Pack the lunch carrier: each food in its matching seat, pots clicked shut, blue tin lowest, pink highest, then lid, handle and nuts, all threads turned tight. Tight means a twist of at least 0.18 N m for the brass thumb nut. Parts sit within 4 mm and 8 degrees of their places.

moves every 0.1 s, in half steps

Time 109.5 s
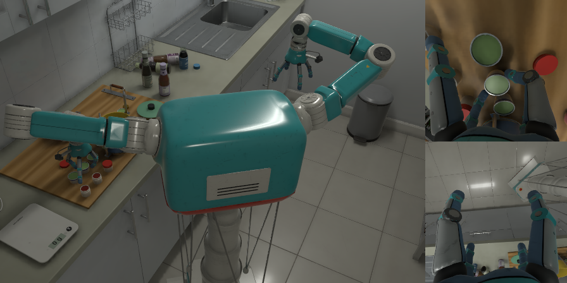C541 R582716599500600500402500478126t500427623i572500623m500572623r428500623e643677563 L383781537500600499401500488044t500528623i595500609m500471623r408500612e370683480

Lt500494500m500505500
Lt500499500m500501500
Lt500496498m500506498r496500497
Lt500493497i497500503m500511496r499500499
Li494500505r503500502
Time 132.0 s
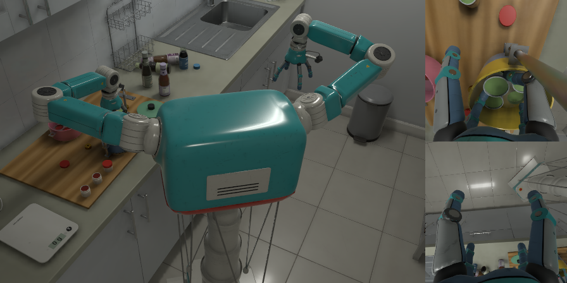C541 R582716599500600500402500478126t500427623i572500623m500572623r428500623e643676563 L406761584498600505590499544036t500525622i578500621m500475622r424500622e375695517

L502510498t500498500m500502500
Lt500501500i501500500m500499500
L500500498t500502500i501500500m500498500
Lt500504500m500497500
hold
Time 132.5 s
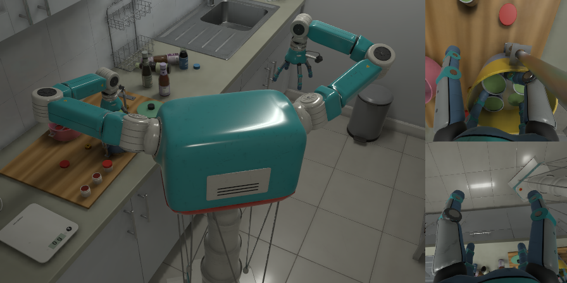C541 R582716599500600500402500478126t500427623i572500623m500572623r428500623e643676563 L406763583499600505590499544041t500527623i579500621m500472623r424500622e375695517

Lt500503500
hold
L502494502t500503500
L502476502
L502454500
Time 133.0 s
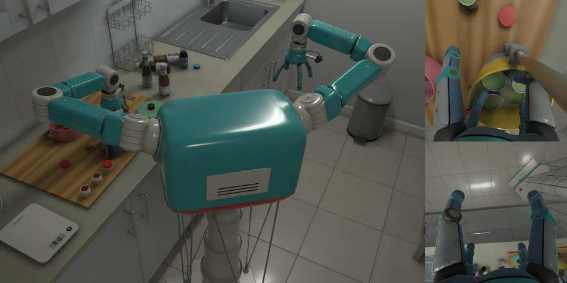C541 R582716599500600500402500478126t500427623i572500623m500572623r428500623e643676563 L406761584499600505590499544045t500530623i579500621m500471623r424500622e375695517

L502432491i503500498r496500498
L503416485498502500500i509500495m500499500r489500494
L504412479496504501500i510500494m500498500r488500493
L506412478496506499500i509500494r489500493
L501404496495502497500i505500496r489500492
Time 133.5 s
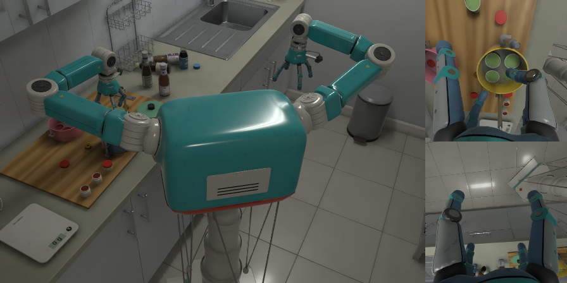C541 R582716599500600500402500478126t500427623i572500623m500572623r428500623e643676563 L407738580499600503591500541048t500531623i589500615m500469623r412500615e374686514

L497400517496496499500
L496418521496494499500t500501500i504500497r494500495
L497444515496496499500
L497470507498498498500
Li503500497
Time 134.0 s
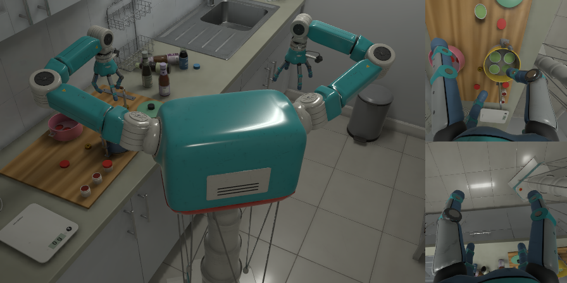C541 R582716599500600500402500478126t500427623i572500623m500572623r428500623e643676563 L406723584500600500590500544049t500532623i592500612m500469623r404500609e377681518

Li503500497
Li503500497
hold
Li503500497
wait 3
B501500496
L500498498 B503500485
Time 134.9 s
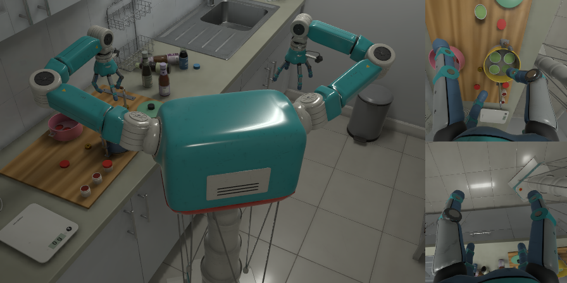C541 R582716599500600500402500478126t500427623i572500623m500572623r428500623e643676563 L406723584500600500590500544049t500532623i591500613m500469623r404500609e377681519

B505500467
R504498497 L502498502 B507499451
B510498440
L503498504 B512496434
B512495430
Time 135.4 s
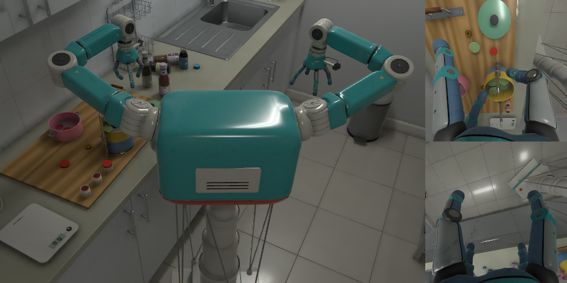C541 R598716590500600500400500496126t500427623i572500623m500572623r428500623e652676544 L422723606500600500596500528049t500532623i591500613m500469623r404500609e382681547

B512493435
B511490447
B509488462
B506486477
L497498496 B503485491
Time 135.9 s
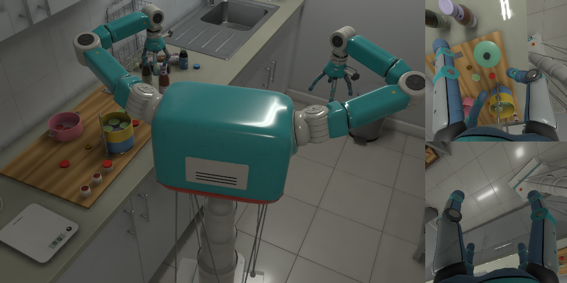C541 R614716577500600500402500517126t500427623i572500623m500572623r428500623e657676520 L446723630500600500600500507049t500532623i591500613m500469623r404500609e394681581

R498496498 L494496493 B495484500
L496496493 B482484498
B467486477
R501494487 L504494491 B454490455
B445491449
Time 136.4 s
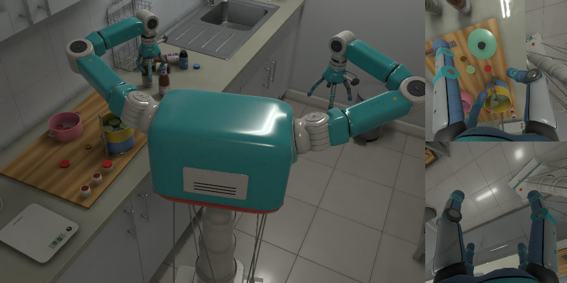C541 R612716564500600500401500517126t500427623i572500623m500572623r428500623e655676511 L443723616500600500600500507049t500532623i591500613m500469623r404500609e391681568

B441491446
L498498498 B442491446
B447491449
B457491453
R501500504 B471491458
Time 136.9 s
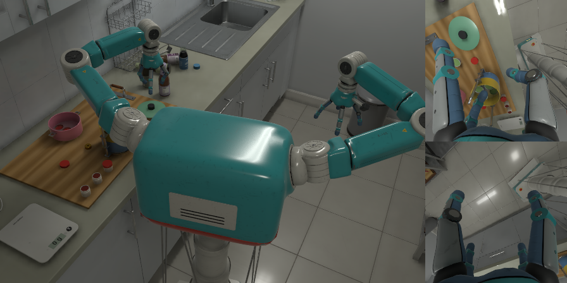C541 R611715531500600500403500524126t500427623i572500623m500572623r428500623e650676474 L447723596500600500600500500049t500532623i591500613m500469623r404500609e391681552

L499500504
hold
hold
R494496501 L493498497
hold
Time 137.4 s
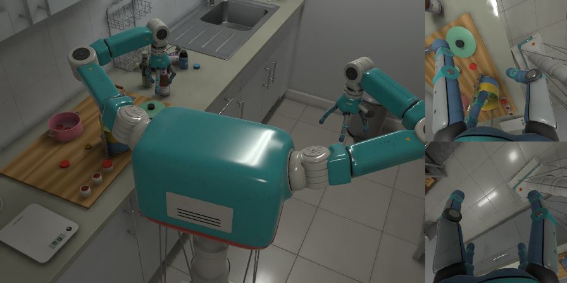C541 R614715525500600500404500530126t500427623i572500623m500572623r428500623e650676463 L454723598500600500600500494049t500532623i591500613m500469623r404500609e396681556

hold
hold
hold
hold
hold
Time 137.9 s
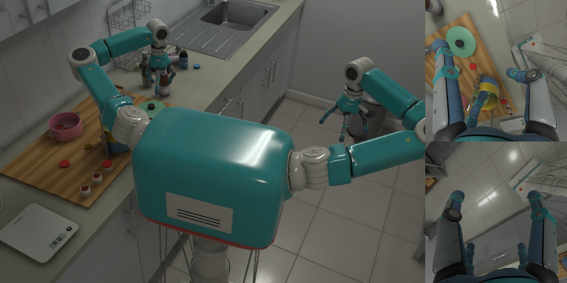C541 R614716525500600500405500530126t500427623i572500623m500572623r428500623e650676463 L454723598500600500600500494049t500532623i591500613m500469623r404500609e396681556

L477498509500498500500t500502500m500498500 B500500500
L450500527500494500500
L421502543500490500500m500498500
L399498552502486500500
L389488556502482500500
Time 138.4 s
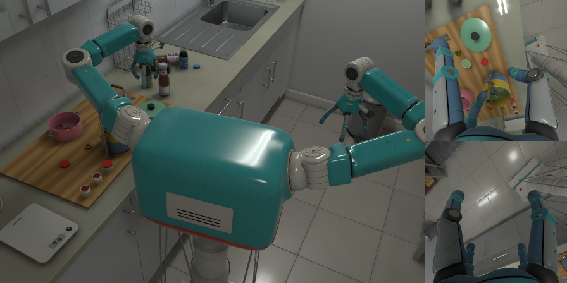C541 R614716525500600500405500530126t500427623i572500623m500572623r428500623e650676463 L439724607500600500600500501053t500534623i591500613m500467623r404500609e392681553

L392480558500480500500
L397474554500478502500
L408474546500478502500
L425500534500480502500
L444538526500484502500
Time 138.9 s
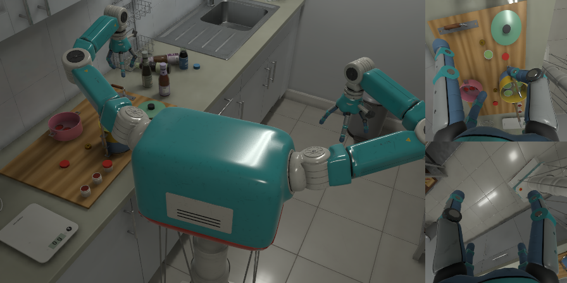C541 R614716525500600500405500530126t500427623i572500623m500572623r428500623e650676463 L412721621500600500598500522054t500534623i591500613m500466623r404500609e392681553

L457580519502488500500
L468608515502492500500
L477622509500494502500
L485624505500496502500
L492620502
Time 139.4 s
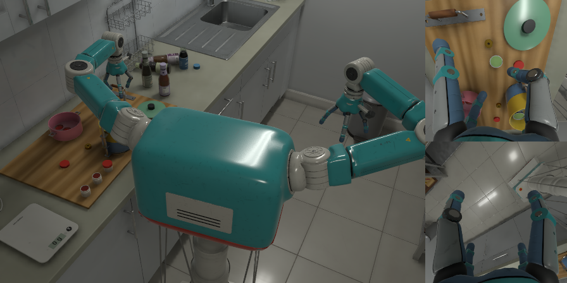C541 R614716525500600500405500530126t500427623i572500623m500572623r428500623e650676463 L405752625500600500596500528054t500534623i591500613m500466623r404500609e391692554

L496616499
L498590498e508532509
L498560498e508520507
L500526500e505512503
hold
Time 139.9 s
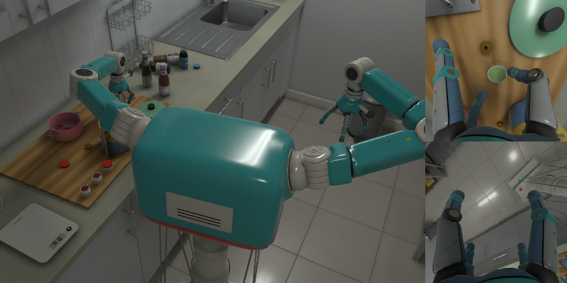C541 R614716525500600500405500530126t500427623i572500623m500572623r428500623e650676463 L405770625500600500596500528054t500534623i591500613m500466623r404500609e392701555

hold
hold
hold
hold
hold
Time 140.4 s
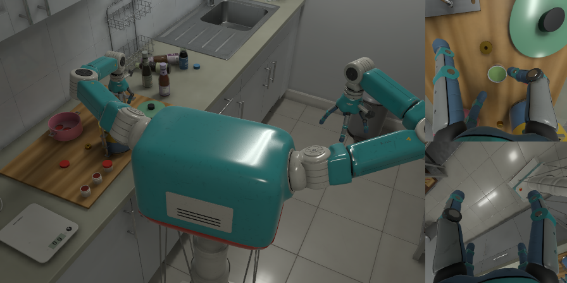C541 R614716525500600500405500530126t500427623i572500623m500572623r428500623e650676463 L405770625500600500596500528054t500534623i591500613m500466623r404500609e392701555

hold
hold
L500496498
hold
L500496498
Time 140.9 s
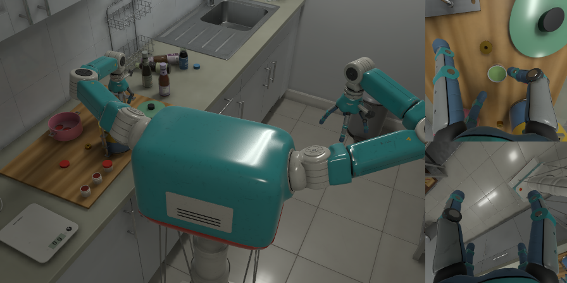C541 R614716525500600500405500530126t500427623i572500623m500572623r428500623e650676463 L405769625500600500596500528054t500534623i591500613m500466623r404500609e392701555

hold
hold
L501520496500498500500
L500544492
L501550494
